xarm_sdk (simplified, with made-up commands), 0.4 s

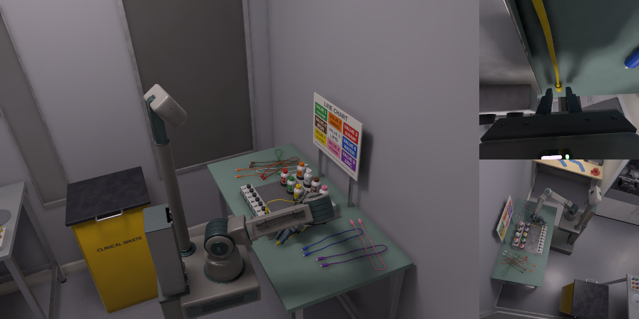R 352 183 25, -69 -18 -70, 25 -97 0, 26. Base. Camera -50 -1080 1295, 16 83 -53, 97 -24 -9
arm.set_servo_cartesian([351.7, 183.3, 25.0, 179.7, 45.3, 14.2])
arm.set_gripper_position(197)
base.move(0.0, 0.0, 0.0)

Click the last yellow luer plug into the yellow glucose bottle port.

arm.set_servo_cartesian([350.5, 183.0, 13.3, 179.7, 45.3, 14.2])
arm.set_gripper_position(140)
